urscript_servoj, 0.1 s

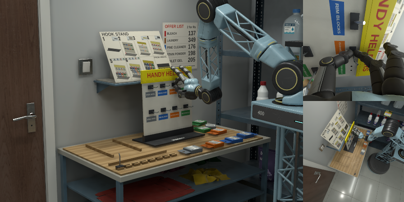R joints 73 51 -21 121 0 -85 15, 84 -801 317, 10 -99 8, 1 8 100, 0, tips 0 -13 175, 30 95 177, 0 9 177, -30 95 176. Torso joints 619. Base. Camera 1481 1243 658, -51 -84 -17, -86 52 0
servoj([1.2659, 0.8821, -0.3578, 2.1174, -0.0068, -1.4764, 0.2624])
rq_move(255)
set_thumb([0.000, -0.013, 0.175])
set_index([0.030, 0.095, 0.177])
set_middle([0.000, 0.009, 0.177])
set_ring([-0.030, 0.095, 0.176])
set_torso([0.619])
set_base([0.000, 0.000, 0.0000])

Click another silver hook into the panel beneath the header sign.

servoj([1.2759, 0.9136, -0.3371, 2.1243, 0.0194, -1.5700, 0.2534])
set_thumb([0.000, -0.004, 0.171])
set_middle([0.000, -0.005, 0.171])
set_base([0.000, 0.000, 0.0007])
